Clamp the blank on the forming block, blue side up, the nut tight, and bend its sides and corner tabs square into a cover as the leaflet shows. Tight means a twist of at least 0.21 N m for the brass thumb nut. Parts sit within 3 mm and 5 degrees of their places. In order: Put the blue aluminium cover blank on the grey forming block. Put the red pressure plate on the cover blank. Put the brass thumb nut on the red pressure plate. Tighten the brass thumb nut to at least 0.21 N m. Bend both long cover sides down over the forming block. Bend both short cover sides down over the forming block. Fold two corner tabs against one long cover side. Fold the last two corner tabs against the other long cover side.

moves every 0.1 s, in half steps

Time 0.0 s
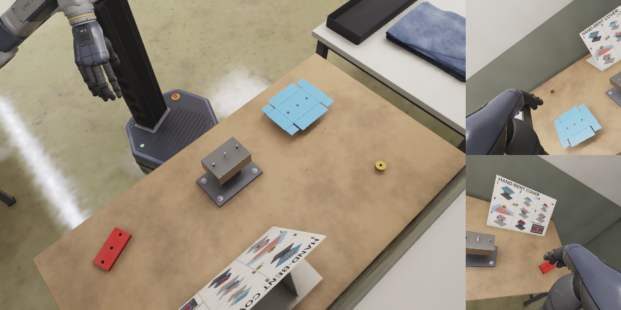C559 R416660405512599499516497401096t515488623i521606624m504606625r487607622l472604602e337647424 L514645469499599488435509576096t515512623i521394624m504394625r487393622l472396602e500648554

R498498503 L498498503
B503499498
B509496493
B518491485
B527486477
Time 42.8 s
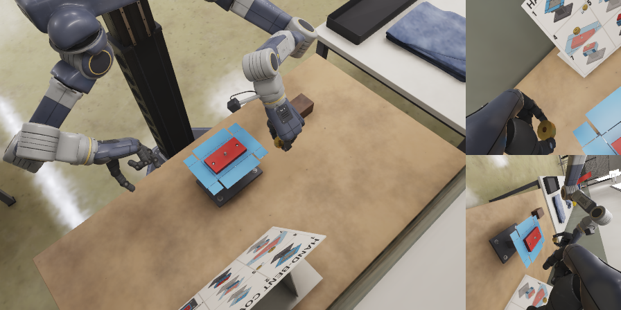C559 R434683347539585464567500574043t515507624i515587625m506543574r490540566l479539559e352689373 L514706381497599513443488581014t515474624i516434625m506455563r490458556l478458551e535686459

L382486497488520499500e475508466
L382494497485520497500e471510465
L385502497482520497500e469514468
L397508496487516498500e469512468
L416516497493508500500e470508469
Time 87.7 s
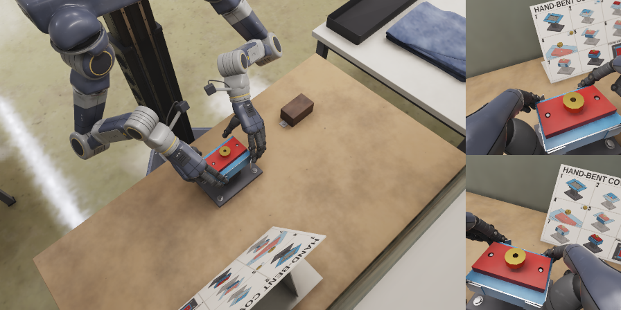C559 R468722372535590524558499419096t516488623i525611622m506608625r490540566l479539559e373722402 L489722389469591471432500573096t515512623i520386621m504393625r488393621l472395602e513718485

Ri501481506 L479498502i505525508
R497500515t500499500i501481505 L481498499i504524507
Ri500482505 L483500496500510500500i504523506
Ri499482505m500496500 L485502494i503521505
Ri499482505 L485502494
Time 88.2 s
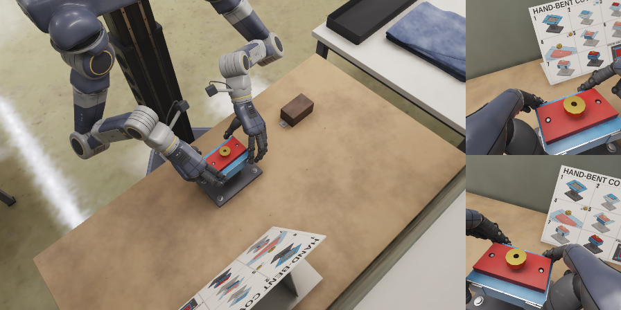C559 R468721372535590524558499419096t515487623i526607624m506608625r490540566l479539559e373722401 L490722387469591471433500574096t515512623i524397625m504393625r488393621l472395602e515717483

Ri498481505 L486502495i501516503
Li501512503
Li501508502
Ri498481505m500496500 Li501505501
Ri497480505 Li500504501
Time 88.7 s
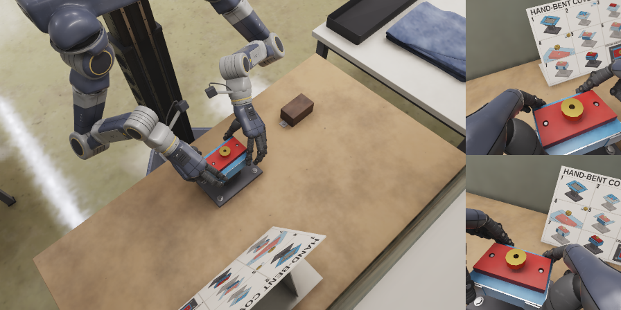C559 R468721372536590524559499419096t515488623i526607624m506607625r490540566l479539559e373722401 L489722386468591472434501575096t515512623i525402627m504393625r488393621l472395602e515717482

R497502515t500506502i498491503m500498501 Lt500494502i497499500m500506500r500506500l500504502
R502504511t500512501i498497501m500499500 L488502506502502501500t500488502i496495499m500512500r500513500l500509505
R507504505i499498500 L488502506502500501500t500489501i497495498m500511500r500512500
R510504500500498503500t500511500 Lt500504499m500512500r500512500l500506503
R514504498t500511500i500498501 L498502503500500500500t500497501i499506502m500503500r500499500l500501500
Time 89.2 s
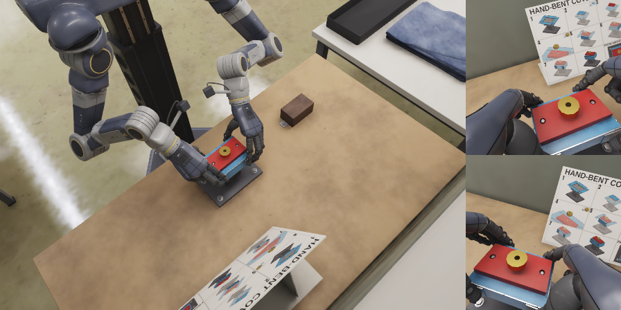C559 R469721372535590524559499420093t515499624i524607624m506607625r490540566l479539559e374722399 L488722386468591472434500575089t515502625i522396625m504400625r488406621l472403606e515717482

R508504499502500501500t500504501i500496501m500496501 Lt500481502i499512503m500507500r500497500
Rt501508501i500496501m500495501r500500499l500501499 Lt501464502i499518504m500510501
Rt501511501i500494502m500492501r500500498l500501498 Lt501467500i499519503m500511500
Rt501513501i500495502r500500497 Li499520503m500514500r500501500l500497499
Rt501513500i500494501m500495500r500500497l500500498
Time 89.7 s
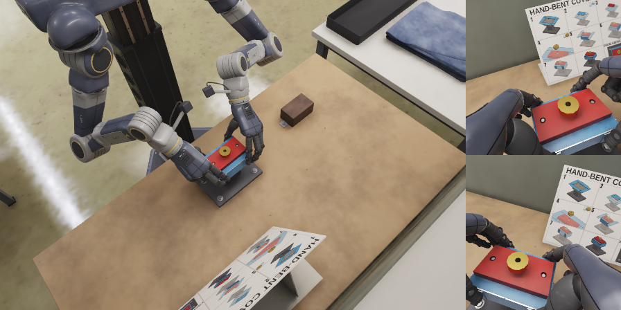C559 R470722372535590525559500420087t514500624i524603625m506601626r490540564l479540557e375722398 L488722387469591471434501575084t515499626i521399626m504400625r488404621l473406608e515717482

Rt501515500i499493502m500495500
Rt501517500r500501498l500500498 Li499518503
Rt501518501i499494502m500494501
Rt501519500i499492502r500501498
Rt502520500i499491502m500494500l501501499
Rt502522500m500493500
Rt502523500i499492502
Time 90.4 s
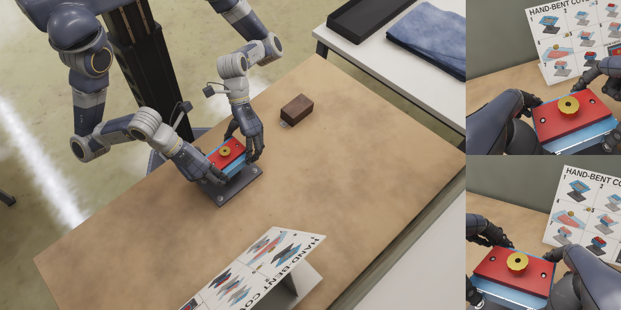C559 R470722372535590525559500420085t514500624i524601626m506600626r490542560l479541554e375722398 L488722387469591472434501575084t515499626i521400626m504400625r488405621l473404606e515717482

Rt502524500i499492502m500492500r500500499l500500499
Rt502526499i499491502m500491500
hold
Rt502528499i499489502m500490500r500501499
Rt502529499l500501499
Rt502530498i499489502m500489500r499501499
Rt501520500i500493501m500493500r500500499 L499500502t500481501i499512503m500509501
Rt500505500i500499500m500498500r500499500l500499500 Lt500496501i500503501m500502501
R500498500t500499500i500501500m500501500l500499501 L499498502t500501500i500499500m500499500r500499500l500499500
Rt500498500i500503500m500502500r500500501 Lt500502500i499500500m500497500r500497500l500498499
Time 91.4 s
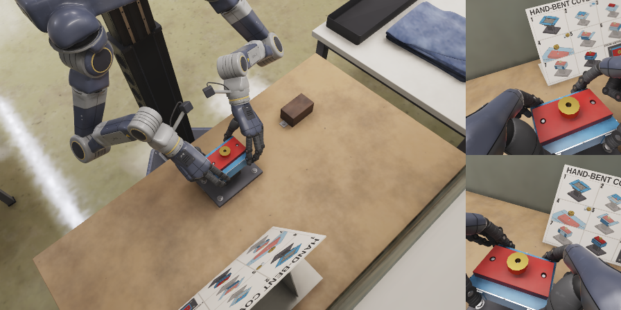C559 R470722372534590525559500420088t514498624i524602625m506601625r490542559l478540553e375722397 L488722386469591472434501575090t515503625i521396625m504399625r488405621l473404607e515717482

R498490499t500497500m500504500 L499492504i500499500l500497499
R492466497t500495500i500502499m500505500r500500501 L503472507
R483440493t501492499i500502499m500503500r500500502l501499502 L508454510i500501500r500499500
R468428490502498497500t501494500m500499500r500500503l501499504 L512444518499500502500t500502499i500501500r500495500l500496498
R453424487506496492500i500503499r500501503 L515438528497502505500t500504499m500499500r500494500e526480494
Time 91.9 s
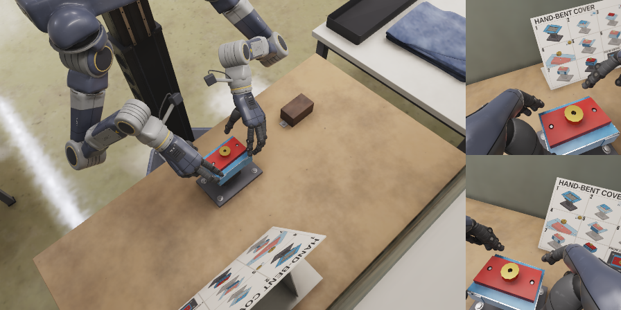C559 R467711370535590526560500420096t514490623i524601626m506605625r490542561l479539556e375718388 L489713389468590471434500575089t515503625i521400626m504397626r488401622l473400605e518714479

R435422484511494488500i500502500r500500502l500500504 L520436541494502508500t500505499i500497499e522486513
R425424484513494485500i500502499r500500502l500500502 L526438553493502510500t500504499e514494529
R427432485510494485500l500500502 L528438561490502510500t500503500e507500539
R442448489508494489500r500500502 L528442561489504512500l499500500e506502541
R469474495t500501500i500501500r500499501 L524450553492504511500
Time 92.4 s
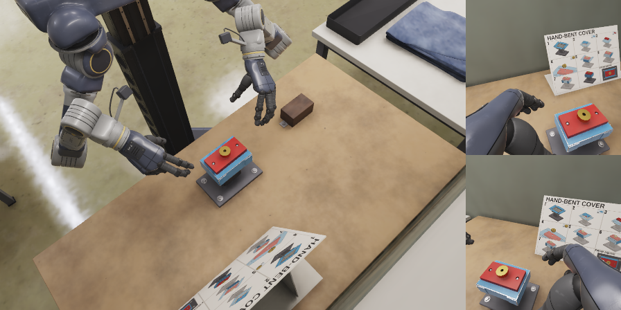C559 R448691366545582536564499423096t515490624i524603625m506603625r490542564l478539560e366712386 L496695404458584465436500577096t515510624i521400626m504397626r488396622l472398604e522713487

R491492499 L518462540494502508500
Rr500499501 L511480522
hold
hold
hold
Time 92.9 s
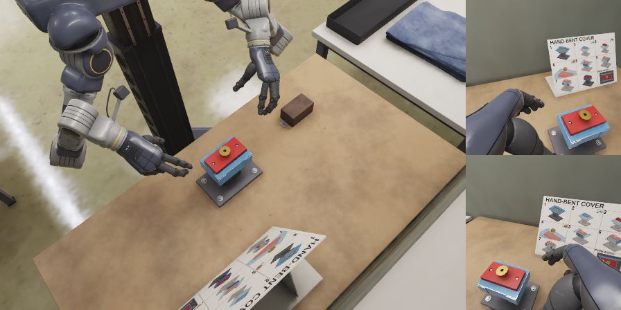C559 R448691365544582536564500423096t515491624i524603625m506603625r490541566l479539560e365712385 L498691407456582463436500577096t515509623i521400626m504397626r488396622l472398604e523712489

hold
hold
L500500500
hold
hold
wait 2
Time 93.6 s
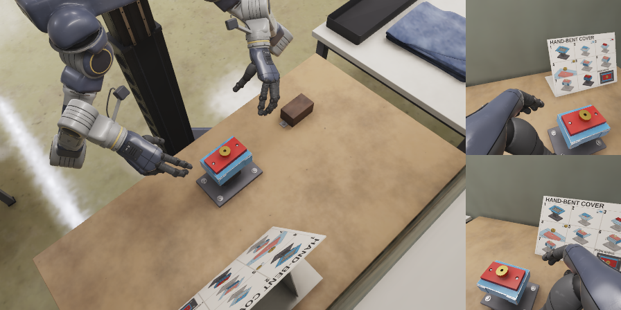C559 R448691365544582536564500423096t515491624i524603625m506603625r490541566l479539560e365712385 L498691407456582464436500577096t515509623i521399626m504397626r488396622l472398604e523712489

hold
hold
hold
hold
